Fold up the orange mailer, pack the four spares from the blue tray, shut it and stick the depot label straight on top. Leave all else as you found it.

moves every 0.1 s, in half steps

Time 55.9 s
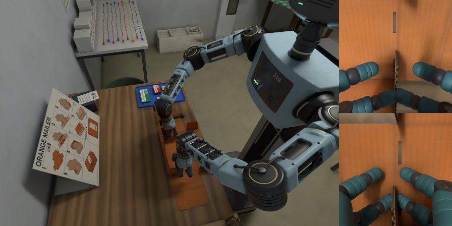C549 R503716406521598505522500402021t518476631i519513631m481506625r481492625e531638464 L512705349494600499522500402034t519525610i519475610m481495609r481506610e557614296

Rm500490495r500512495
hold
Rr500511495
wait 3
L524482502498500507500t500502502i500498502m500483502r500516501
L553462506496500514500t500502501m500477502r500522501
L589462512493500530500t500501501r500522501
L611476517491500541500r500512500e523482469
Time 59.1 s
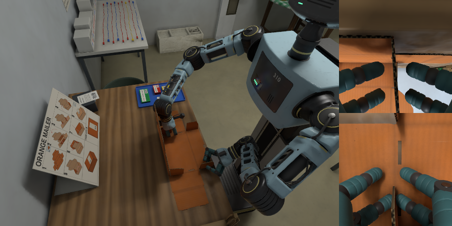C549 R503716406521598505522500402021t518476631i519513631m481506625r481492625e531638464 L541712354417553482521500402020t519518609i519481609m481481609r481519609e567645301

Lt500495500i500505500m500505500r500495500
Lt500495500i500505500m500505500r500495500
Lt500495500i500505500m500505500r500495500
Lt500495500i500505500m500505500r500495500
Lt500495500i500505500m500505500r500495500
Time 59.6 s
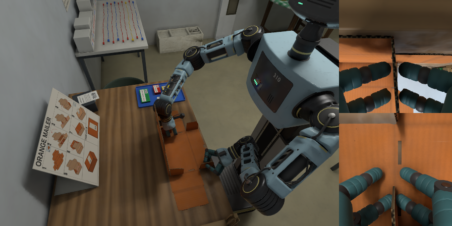C549 R503716406521598505522500402021t518476631i519513631m481506625r481492625e531638464 L541712354417553482521500402005t519510609i519488609m481488609r481511609e567645301

Lt500495500i500505500m500505500r500495500
Lt500495500i500505500m500505500r500495500
R503512501 Li500500499m500505500r500499500
Lt500499499i500504497m500503498r500497498
Lt500495495i500510492m500509493r500491493
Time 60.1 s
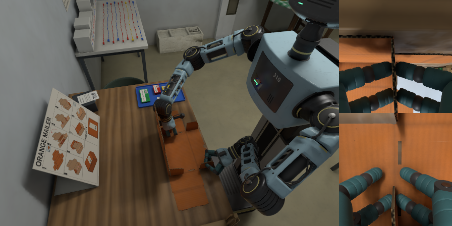C549 R503716406521598505522500402021t518476631i519513631m481506625r481492624e531638464 L541712354417553482521500402000t519506610i519490610m481492610r481508610e567645301

Lt500491491i500516487m500514487r500485487
Lt500490491i500517485m500515486r500484485
Li500516486m500514487r500485486
hold
L502498499499500498500
L499496498501500489500e508496485
L495494497504500480500e515490470
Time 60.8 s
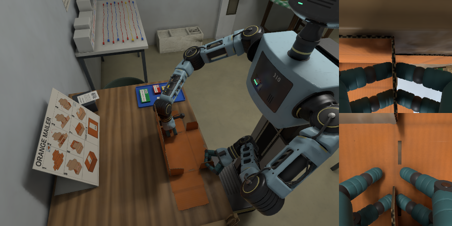C549 R503716406521598504522500402021t518476631i519513631m481506625r481492624e531638464 L541712354418554482522500402000t519505608i519492608m481494608r481507608e567644300

L488490496507500464500
L482488496509500451500
L477486493513500439500
L473486494515500432500
L471486495518500427500
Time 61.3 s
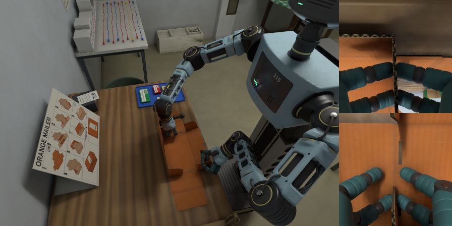C549 R503716406521598504522500402021t518476631i519513631m481506625r481492624e531638464 L538711353439578485522499403000t519505608i519492609m481494607r481506607e569636292

L469488496517500425500m500513489r500486488
L467490496519500424500e483440487
L467494496519500424500
L466498499519500424500
L468502498519500426500m500513491r500487490
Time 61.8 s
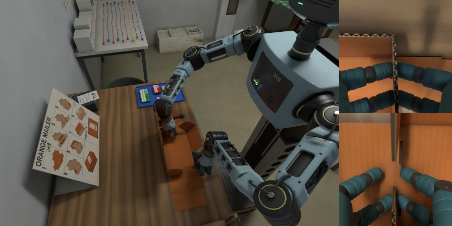C549 R503716406521598504522500402021t518476631i519513631m481506625r481492624e531638464 L533710351484599494522498402000t519505608i519492609m481494606r481506607e566626289

L468504498518498428500
L472508499518498433500
L475510500517498437500
L479512501515500444500
L481516500510500461500
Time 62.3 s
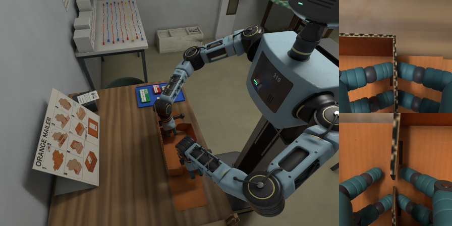C549 R503716406521598504522500402021t518476631i519513631m481506625r481492624e531638464 L528711351528596505522499402000t519505608i519493609m481494607r481506607e560628296

L484522501
L483528499
L485532499
L489528497
Li500514489m500514487r500486487
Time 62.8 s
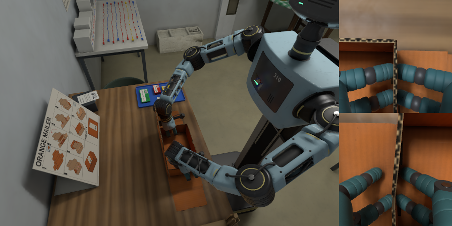C549 R503716406520598504522500402021t518476631i519513631m481506625r481492624e531638463 L525714351538592509521500402000t519505605i519494605m481493608r481506608e558631302

hold
hold
hold
Rt500508500i500491498
Rt500516498i500487494
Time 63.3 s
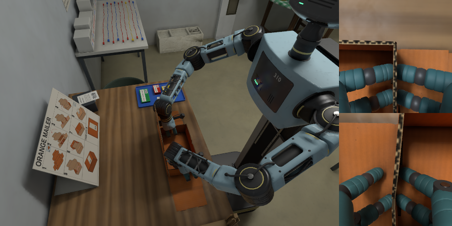C549 R503716406520598504522500402013t518480631i519510630m481506625r481492624e531638463 L525715351538592509521501402000t519505604i519493605m481493609r481506608e558631303

Rt500517496i500487494
Rt500517494i500489494
Rt500518493i500488493
Rt500518492
Rt500519490
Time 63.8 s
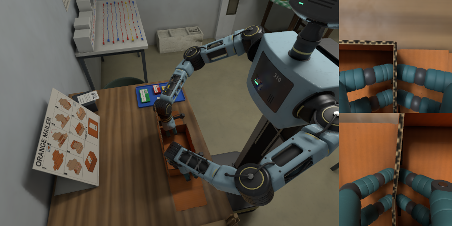C549 R503716406520598504522500402000t518493629i519507628m481506625r481492624e531638463 L525715351538592509521501402000t519505604i519493605m481493609r481506608e558631303

Rt500520488i500485492
hold
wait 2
L500516500t500496498i500507496m500508493r500492493
Lt500500499i500500499m500500499r500500499
Lt500502500i500498500m500498500r500502500
